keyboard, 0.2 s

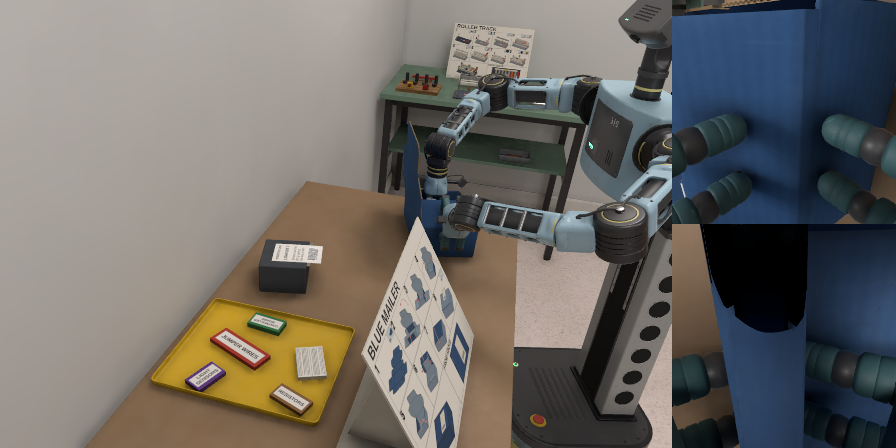R 316 795 1488, 0 100 0, 0 0 -100, 6, tips 19 -12 108, 19 10 107, -19 10 107, -19 -12 107. L 318 708 1272, 0 59 81, 0 81 -59, 36, tips 19 26 111, 19 -26 110, -19 -26 110, -19 27 112. Base. Camera 795, 2 49 87, 100 -4 0

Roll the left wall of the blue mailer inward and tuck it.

R> x3 L> f9 w1 k10 ring 0 -1 -1
